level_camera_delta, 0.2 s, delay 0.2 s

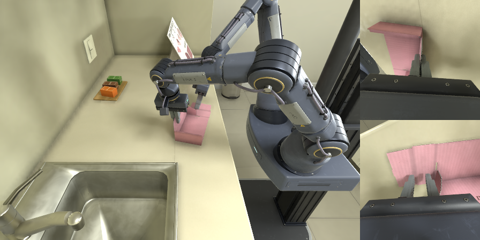R 82 521 800, -21 98 -6, -25 -12 -96, 24. L -13 485 641, 16 96 23, -96 9 27, 1. Base. Camera 555, 0 61 80, 100 0 0

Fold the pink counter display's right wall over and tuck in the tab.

R519504545466497498500 L500503500500500500499 B500500500
